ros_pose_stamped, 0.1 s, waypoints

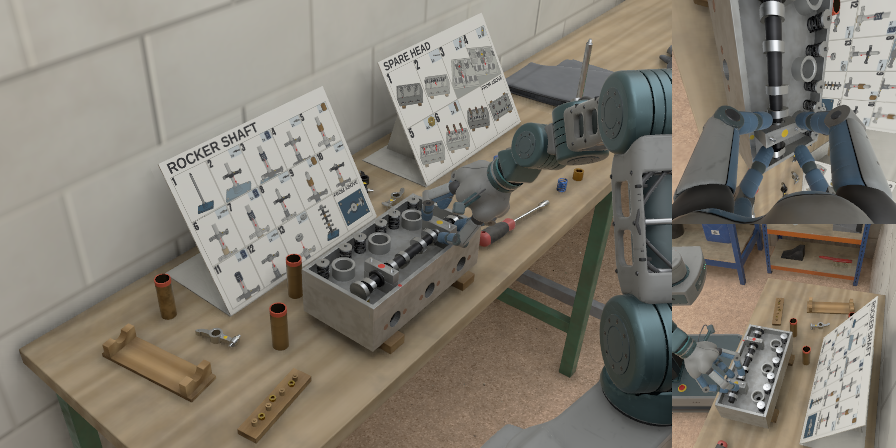R 382 -498 148, 60 -15 -79, 36 -82 43, 50, tips 0 -34 158, 34 0 157, 0 34 158, -34 0 158. Base. Camera 34 570 908, 39 -72 -57, -89 -46 -1
pose: {position: {x: 0.3823, y: -0.4976, z: 0.1478}, orientation: {x: 0.911, y: 0.250, z: 0.286, w: 0.159}}
gripper: {position: 0.0495}
thumb: {thumb_x: 0.0000, thumb_y: -0.0342, thumb_z: 0.1578}
index: {index_x: 0.0339, index_y: 0.0000, index_z: 0.1571}
middle: {middle_x: 0.0000, middle_y: 0.0344, middle_z: 0.1579}
ring: {ring_x: -0.0342, ring_y: 0.0000, ring_z: 0.1578}
base: {forward: 0.0000, left: 0.0000, turn_left: 0.000}

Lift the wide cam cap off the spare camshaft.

pose: {position: {x: 0.3821, y: -0.4974, z: 0.1477}, orientation: {x: 0.911, y: 0.256, z: 0.281, w: 0.160}}
gripper: {position: 0.0469}
thumb: {thumb_x: 0.0000, thumb_y: -0.0306, thumb_z: 0.1578}
index: {index_x: 0.0314, index_y: 0.0000, index_z: 0.1576}
middle: {middle_x: 0.0000, middle_y: 0.0308, middle_z: 0.1579}
ring: {ring_x: -0.0307, ring_y: 0.0000, ring_z: 0.1578}
base: {forward: -0.0001, left: 0.0000, turn_left: 0.001}
